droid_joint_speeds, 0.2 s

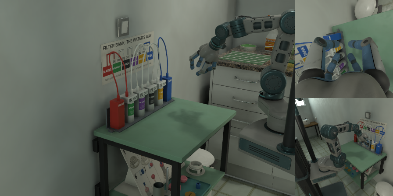R joints 36 -70 -17 126 25 38 -126, 555 0 224, 57 -2 -82, -61 66 -44, 42, tips 0 -31 157, 31 0 157, 0 30 157, -30 0 158. Torso joints 524. Camera -655 1367 719, 72 -61 -34, -65 -76 1

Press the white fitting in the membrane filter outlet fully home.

done
